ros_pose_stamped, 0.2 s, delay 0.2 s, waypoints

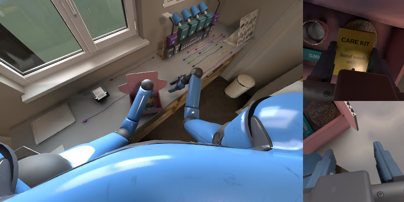R 545 -242 146, 21 54 -81, 92 -39 -2, 65. L 509 -45 102, 22 1 -98, 7 -100 1, 54. Base. Camera 94 -11 800, 47 -8 -88, -16 -99 0
right_pose: {position: {x: 0.5446, y: -0.2420, z: 0.1462}, orientation: {x: -0.796, y: -0.523, z: -0.249, w: 0.175}}
right_gripper: {position: 0.0652}
left_pose: {position: {x: 0.5089, y: -0.0448, z: 0.1017}, orientation: {x: 0.993, y: 0.035, z: 0.110, w: 0.001}}
left_gripper: {position: 0.0538}
base: {forward: 0.0000, left: 0.0000, turn_left: 0.000}

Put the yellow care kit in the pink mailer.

right_pose: {position: {x: 0.5450, y: -0.2415, z: 0.1460}, orientation: {x: -0.796, y: -0.523, z: -0.249, w: 0.175}}
left_pose: {position: {x: 0.5168, y: -0.0628, z: 0.0333}, orientation: {x: 0.994, y: 0.000, z: 0.105, w: 0.000}}
left_gripper: {position: 0.0444}
base: {forward: 0.0000, left: 0.0001, turn_left: 0.000}
